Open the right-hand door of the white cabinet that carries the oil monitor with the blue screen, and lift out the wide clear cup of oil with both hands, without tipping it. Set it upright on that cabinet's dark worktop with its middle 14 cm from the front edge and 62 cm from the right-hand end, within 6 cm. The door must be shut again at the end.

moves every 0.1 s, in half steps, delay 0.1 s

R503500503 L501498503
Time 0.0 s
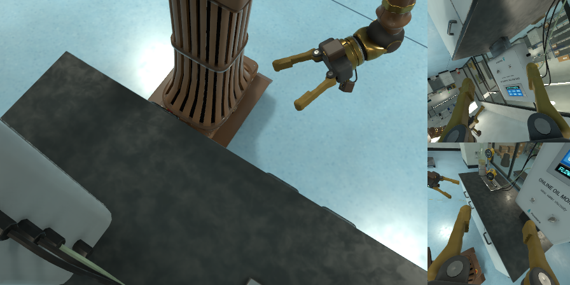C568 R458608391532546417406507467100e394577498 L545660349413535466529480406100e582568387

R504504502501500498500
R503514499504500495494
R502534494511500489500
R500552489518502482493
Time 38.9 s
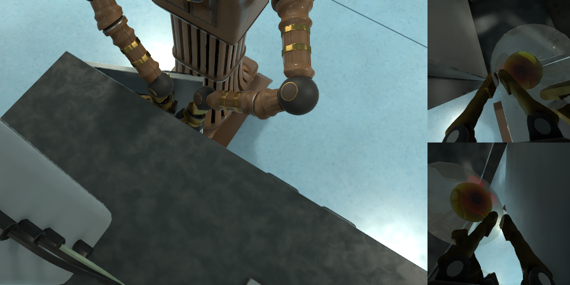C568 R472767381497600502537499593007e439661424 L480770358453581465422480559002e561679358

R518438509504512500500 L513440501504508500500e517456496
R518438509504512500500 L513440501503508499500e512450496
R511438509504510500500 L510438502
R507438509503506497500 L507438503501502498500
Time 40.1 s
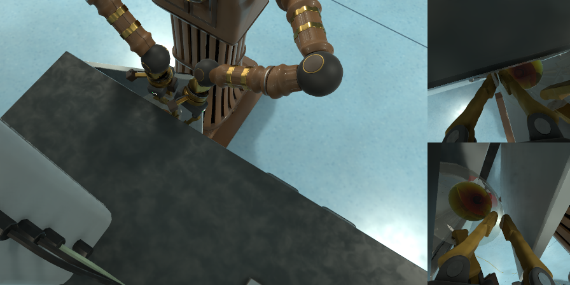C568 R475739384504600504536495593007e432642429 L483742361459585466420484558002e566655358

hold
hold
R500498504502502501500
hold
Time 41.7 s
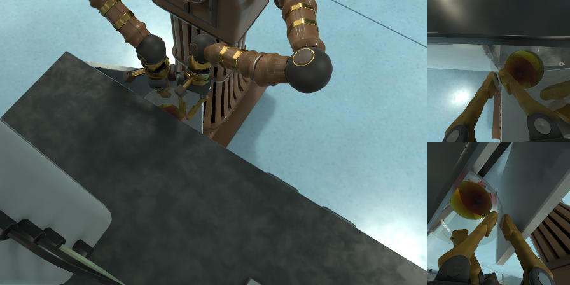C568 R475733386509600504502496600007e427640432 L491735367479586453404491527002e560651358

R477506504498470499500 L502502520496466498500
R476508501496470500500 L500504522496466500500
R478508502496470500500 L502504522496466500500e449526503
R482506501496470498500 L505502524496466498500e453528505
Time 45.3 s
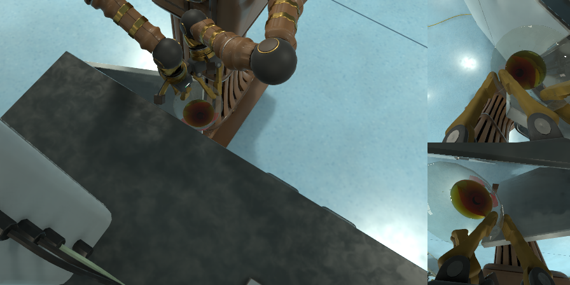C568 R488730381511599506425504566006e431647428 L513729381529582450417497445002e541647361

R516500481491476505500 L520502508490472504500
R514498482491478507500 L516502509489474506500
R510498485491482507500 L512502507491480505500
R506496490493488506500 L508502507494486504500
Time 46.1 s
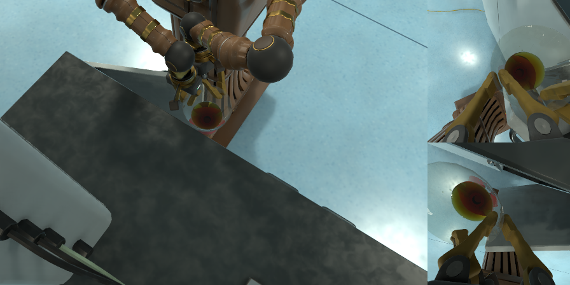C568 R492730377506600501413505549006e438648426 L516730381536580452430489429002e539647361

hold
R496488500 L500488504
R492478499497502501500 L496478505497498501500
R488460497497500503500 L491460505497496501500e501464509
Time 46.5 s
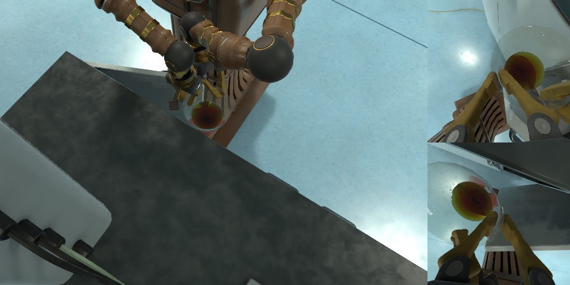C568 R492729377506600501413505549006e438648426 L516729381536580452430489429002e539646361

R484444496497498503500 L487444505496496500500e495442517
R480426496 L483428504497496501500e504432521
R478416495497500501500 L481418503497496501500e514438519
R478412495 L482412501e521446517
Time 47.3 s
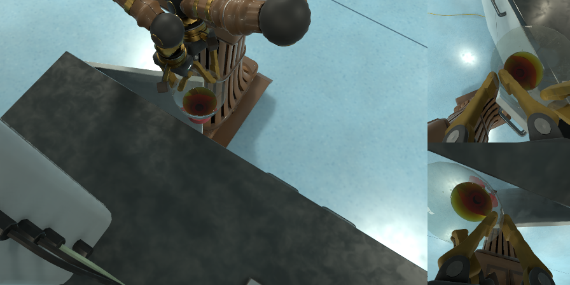C568 R486704375505600499412505547006e434636431 L510705380536579451432487428002e542625369

R476418479500512500500 L482416475498508499500e532450528
R473426472499516502500 L478426465498512499500e530462523
R468438463499518502500 L475436455497514501500
R462454454499520502500 L470452442497516501500
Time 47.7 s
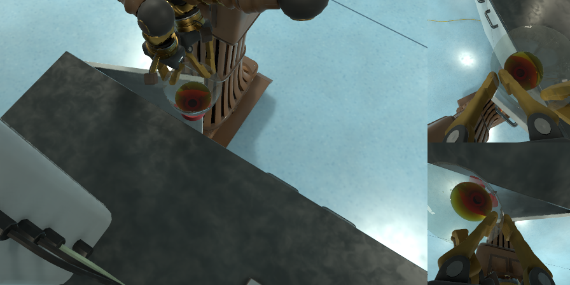C568 R482690371505600499415505552006e434631433 L506691374534579449428487432002e549615374

R459470447499520502500 L467468433497518501500
R458488444497522501500 L465486427498520499500
R458502444497522501500 L463498427498520499500
R460514449497520501500 L467510433498518499500
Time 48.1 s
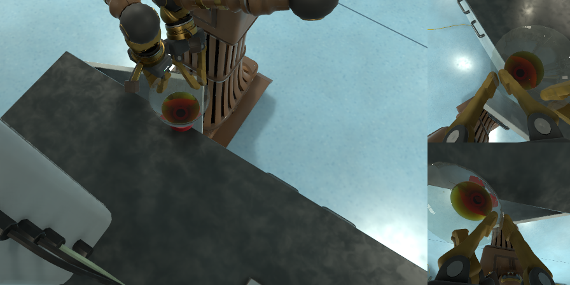C568 R476686363505600499420505560006e438631432 L501687364528580446422487439002e553614374

R467522459499518502500 L473518444497514501500
R476524473 L482520460497510501500
R484524485498510504500 L490520477497506501500
R491520496 L497518492
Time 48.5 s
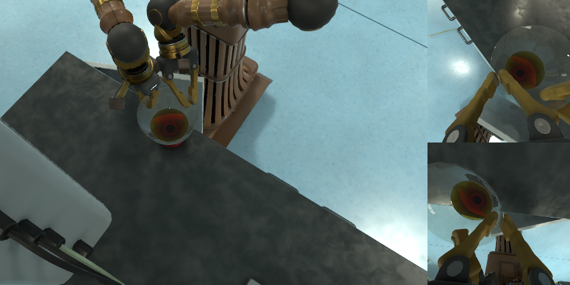C568 R470689353505600499426505567006e443636428 L495690352523579444416487447002e553618372

R494516504 L500514500
R497510507 L503508503
R497508507500502500515
hold
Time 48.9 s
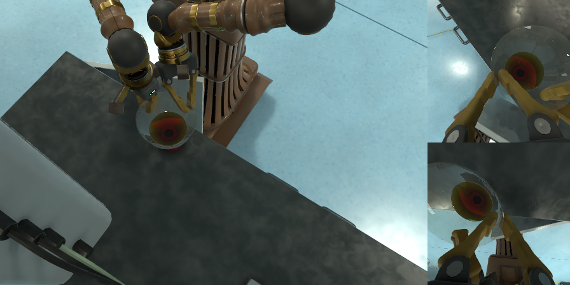C568 R470692352504600498427504568007e444638428 L494693351522579443416486448002e552619371

hold
L501498503
R503498510
R503492510 L500500504
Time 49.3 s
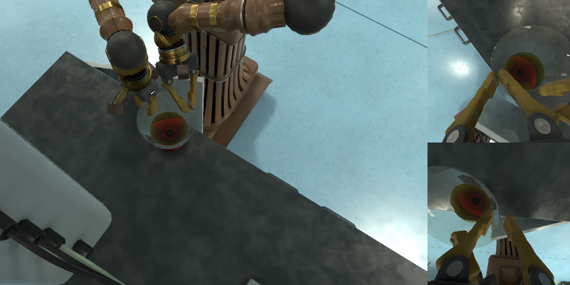C568 R469693352505600499428504569022e444639427 L494693351523579443416487448002e552619371

R500484511
R497472514 L501500503
R491464518497500501500 L502500501
R483466526e481502505 L509500493
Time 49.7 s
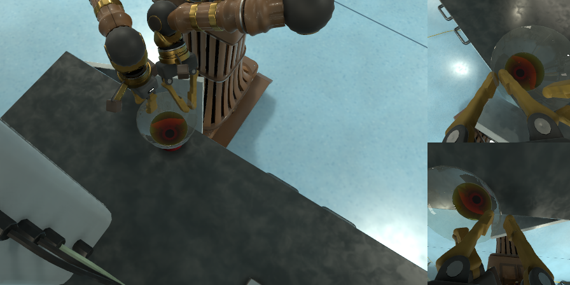C568 R469690353504600499428504569022e444637428 L494693351523579443416486448002e551619371

R473478534496498498500 L516500483500502500500
R466500542495498496500 L526500467
R462520551493496495500 L535500456500504500500
R460534555491496494500 L543500446
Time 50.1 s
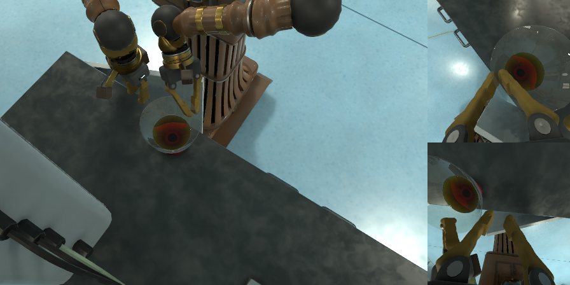C568 R464687358505600496427507568022e435633432 L497693347522579443415487449002e555620370

R461540558491494494500 L548500442500504500500e546532482
R461542560491494494500 L549500438
R462544560493494495500 L547500437498504499500
R469544561493494495500e432530535 L548500440
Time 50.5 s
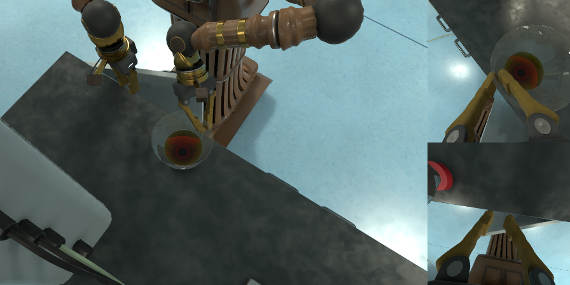C568 R457693366508599491425512565022e418632440 L504693338521579443414487450002e565623369

R477544562493496497497e439532533 L546500441498504499500
R489546565489496500500 L544500445
R502544570488496502500 L543500446500504500500
R514544573488496504500 L543500448
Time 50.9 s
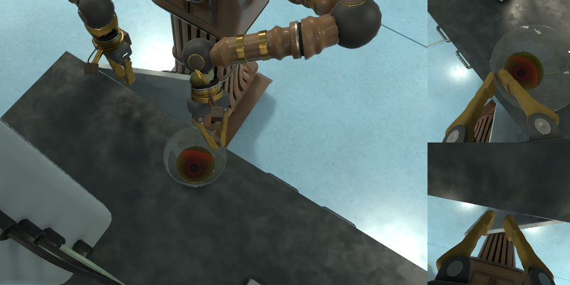C568 R452701377510598486424517562019e406634449 L512693327519579442413486453002e575626368

R520542573489498506500 L540500449500504500500
R522544574489498506500e483508515 L539500451
R524544573487498505500e485510511 L539498451498502499500
R524544573487498505500e486512507 L540498449498502499500
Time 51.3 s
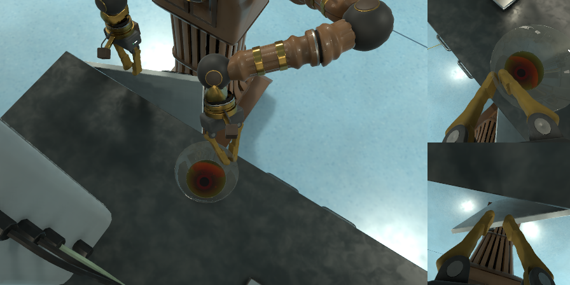C568 R455710391507597477422520559019e402632455 L519693317517579442412486455002e582629369

R524544573487498505497e490512503 L540500449498502499500
R523542570489498506500e493516497 L538500455
R521538565489498506500e496518494 L534500460500502500500
R516530550491498505500e497520492 L527500470500502500500
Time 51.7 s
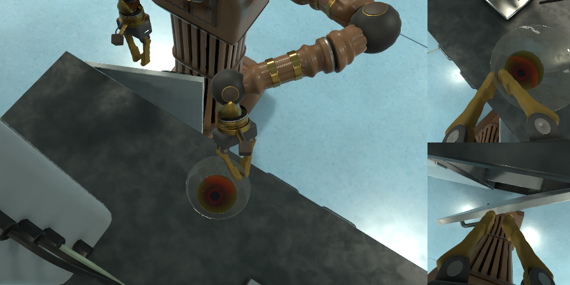C568 R459717402505595470421522557016e400631456 L525693309517579441411486456002e587632369

R514520536e496520494 L522500479
R509510521
hold
hold
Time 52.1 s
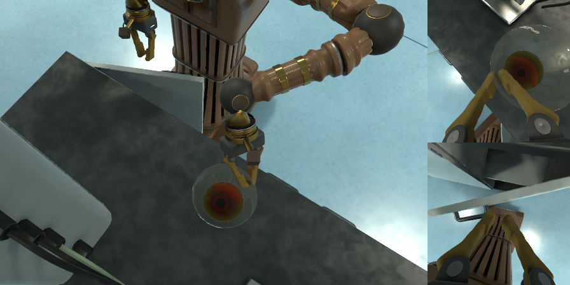C568 R461721409503594466420522555016e400633455 L528693304516579441411486457002e589633370

hold
hold
hold
hold
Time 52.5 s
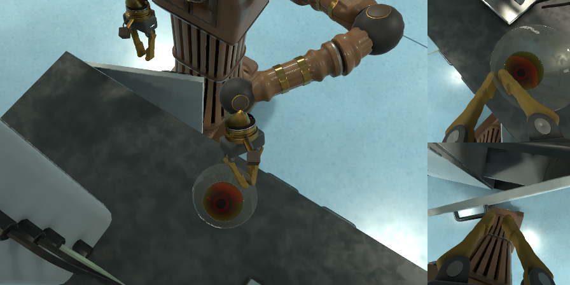C568 R461722409503594466420522555016e400633455 L528693304516579441411486457002e589633370

R502500501
hold
hold
hold
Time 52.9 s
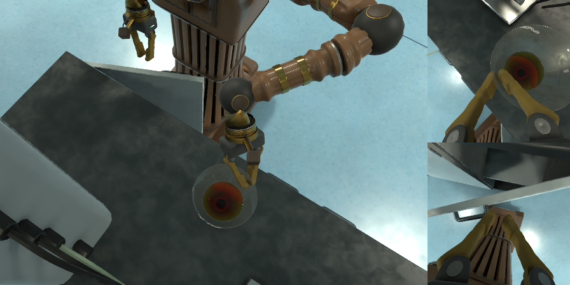C568 R460722408503594466420522555016e400633455 L528693304516579441411486457002e589633370

L504500502500500500520
hold
L504498502
R503500503
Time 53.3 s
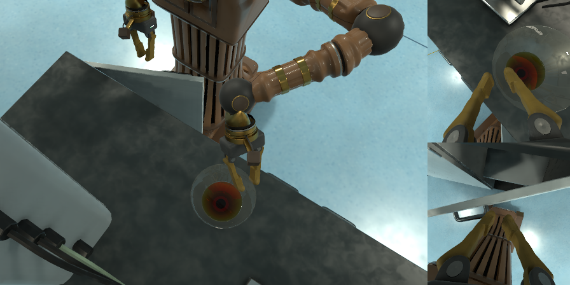C568 R460722408503594466420522555016e400633455 L529694304516579441411486457023e589634370

hold
L502492505
R503500503499500502494 L501484507
L500470511
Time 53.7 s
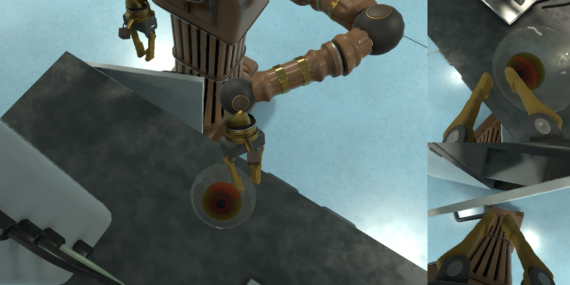C568 R461722408503594466420522555015e400633455 L529693304516579441411486457026e589633370

R503500503500500500494 L500456515
R503504503500500500500 L502448522
R502508501500500500495 L507444531500500500507
R504520502497498501500 L515448543
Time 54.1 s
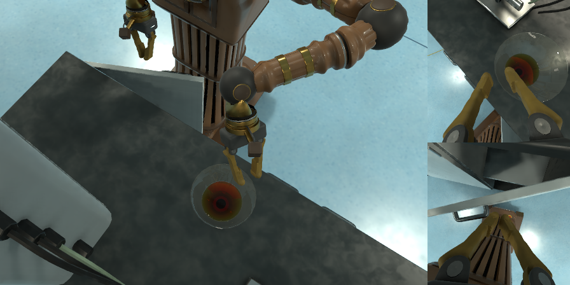C568 R461722409503594466419522555000e400633455 L528686307516579441411486457026e590631371

R504532500 L528454554500500500512
R504544500497498503500 L539464568
R505552498497498503500 L547470575501500498507
R504554500497498503500e496554477 L549476576e531514513
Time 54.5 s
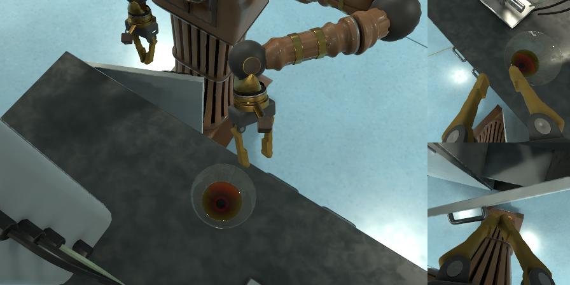C568 R461728408502594465419522554000e401636453 L533678316516579440411485457045e597630375

R504548500497498503500 L545480570
R502538501 L534484555
R504526502497498501500 L525490538
L515494521
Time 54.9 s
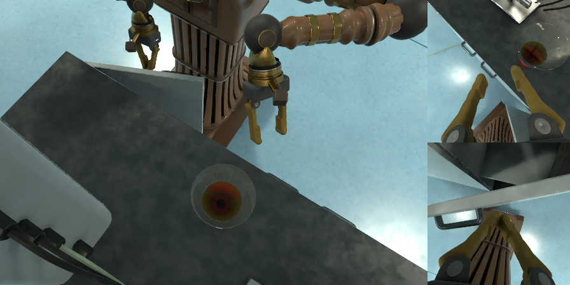C568 R461736407501593463418522553000e401644448 L539675326516579440410486458048e606634380

L508496512500498500503
hold
L503498503
hold
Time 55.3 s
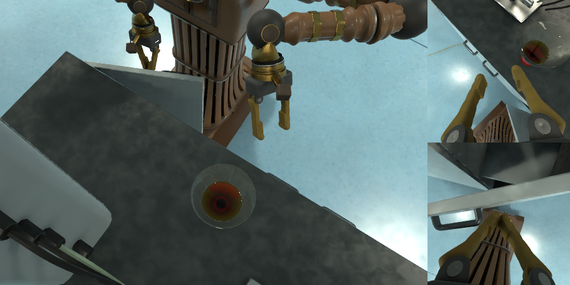C568 R461737407501593463418522552000e401646448 L541674329516579440411486457051e607635381

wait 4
L503500503
hold
hold
R501500498
R499500491500502500500
R499500480
R497500471
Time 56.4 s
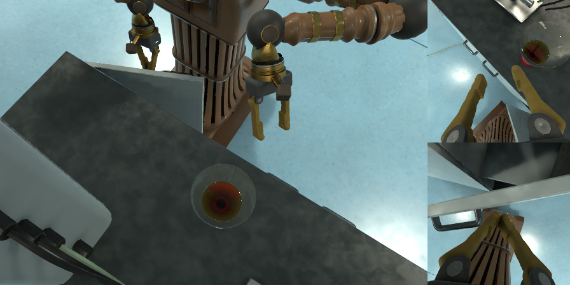C568 R461737407501593463418522552000e401645448 L541675329516579440411486457051e607635381

R495500459
R493498449e508506490
R489498442e506506491
R489498442500498500500e509510489
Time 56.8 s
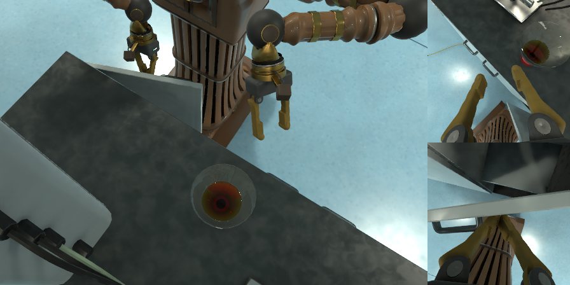C568 R460738399501593463418522553000e403645447 L541675329516579440411486457051e607635381

R486500445e509510489
R484498448e506508491
R484500455e503512493
R485498462
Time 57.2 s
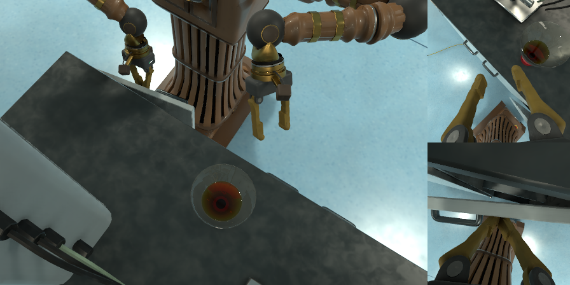C568 R457738389501593463418522552000e405645445 L541675329516579440411486457051e607635381

R488500471
R489500478497498501500
R493500486
R494498489
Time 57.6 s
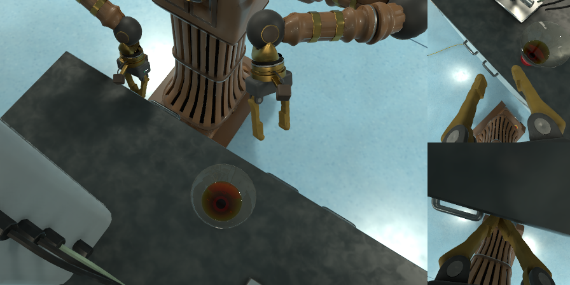C568 R455737383502593463418522552000e405645444 L541675329516579440411486457051e607635381

R498498495500500500500
R499498497
hold
L503500503
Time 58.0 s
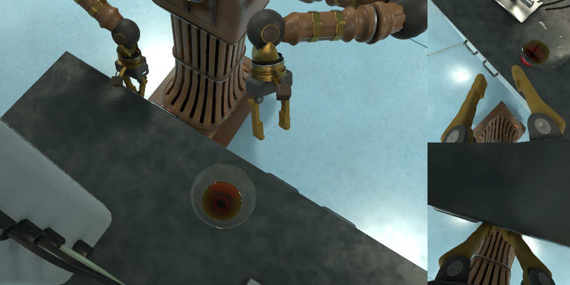C568 R454738381502593463417522551000e405645444 L541675329516579440411486457051e607635381

hold
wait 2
R503496503
R508490512500500500514
R515482528500500500509
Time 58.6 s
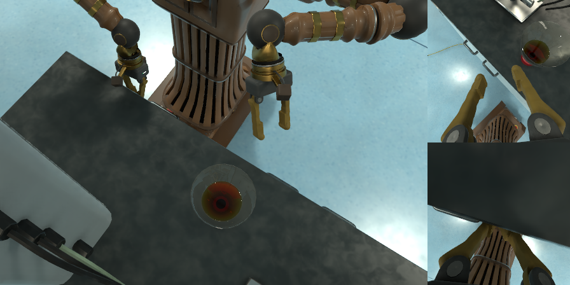C568 R454737381502593463417522551000e406645444 L541675329516579440411486457051e608635381

R521472545500500500526e491490511
R521462560e489486517
R520454568500500500540e483478526
R514452566e484474528
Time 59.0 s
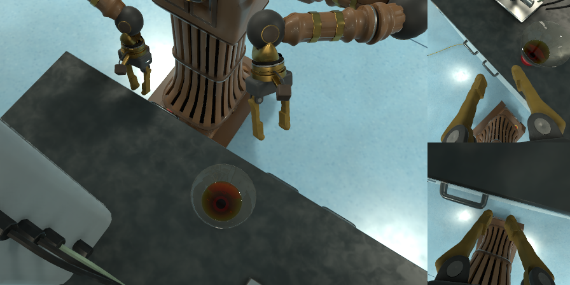C568 R457733387502593463417523551025e404641446 L541675329516579441411486457051e608635381

R509456558500500500515e484476528
R503466545e488480523
R502476531e491490516
R503486519502500501500e495500507
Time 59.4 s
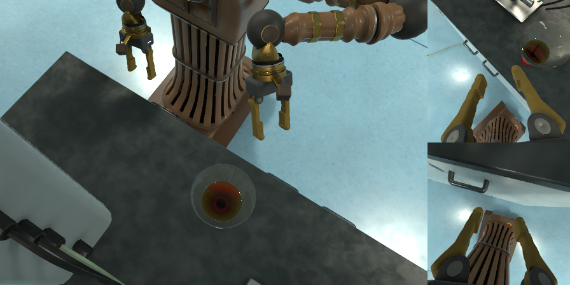C568 R458725398502592462417523551060e402635452 L541675329516579441411486457051e608635381

hold
hold
hold
hold
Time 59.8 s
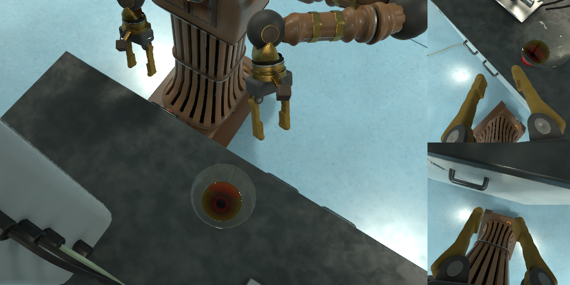C568 R458724399502593463417522551060e402634453 L541675329516579441411486457051e608635381

hold
hold
hold
hold
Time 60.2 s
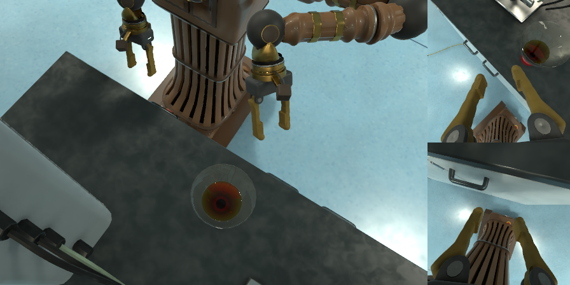C568 R458724399502593463417522551060e402634453 L541675329516579440411486457051e608635381

hold
hold
hold
hold
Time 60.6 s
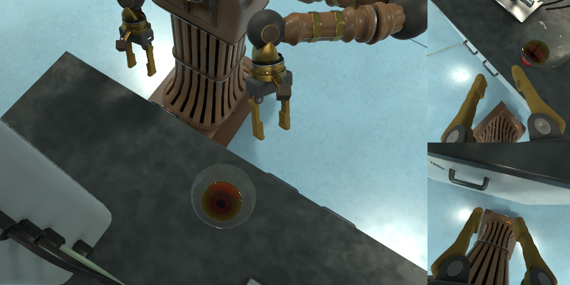C568 R458724399502593463417522551060e402634453 L541675329516579440411486457051e608635381

done
